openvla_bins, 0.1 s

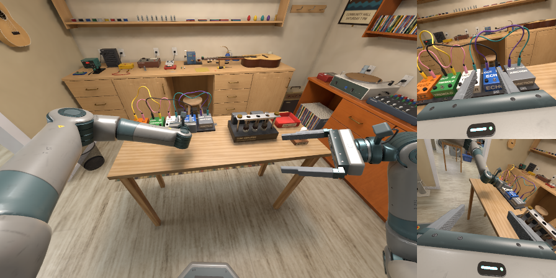R 257 43 463, -83 7 55, 34 -72 61, 128. L -141 -121 809, -12 -47 88, 99 -8 9, 60. Camera 580, 0 -75 -67

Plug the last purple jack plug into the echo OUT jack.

128 128 128 128 128 128 255 129 128 123 128 128 128 119
